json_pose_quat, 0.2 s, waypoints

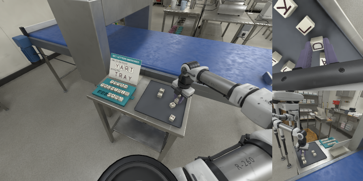R 698 -233 28, 1 0 -100, -81 -59 -1, 25. Base. Head 2 46. Camera 251 2 559, 70 2 -72, 3 -100 0
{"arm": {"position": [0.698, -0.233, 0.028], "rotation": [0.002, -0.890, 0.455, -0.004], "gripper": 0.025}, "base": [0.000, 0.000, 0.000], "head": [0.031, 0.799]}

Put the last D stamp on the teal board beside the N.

{"arm": {"position": [0.698, -0.233, 0.039], "gripper": 0.000}}
